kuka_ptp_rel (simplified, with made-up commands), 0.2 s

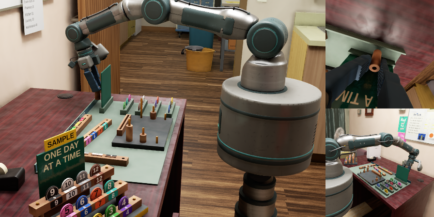R joints 5 75 39 -5 84 166, 713 -85 82, -32 -7 -95, 19 -98 1, 21. Torso joints 194. Base. Camera -34 1436 616, 27 -90 -35, -95 -30 3

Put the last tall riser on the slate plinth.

PTP_REL {A1 -0.01, A2 -3.04, A3 0.52, A4 0.02, A5 2.52, A6 -0.23}
GRIP(0.1)
